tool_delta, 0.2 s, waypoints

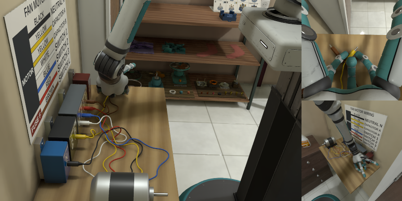R -102 539 913, -3 74 68, 62 55 -57, 89, tips 0 -119 127, 112 -36 129, 11 15 146, 12 -17 93, -17 -6 147. Base. Camera 556, 4 53 85, 100 -7 0

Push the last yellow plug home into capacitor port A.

R502506498509491487499t500500500i500500500m499500500r500500500l500502500
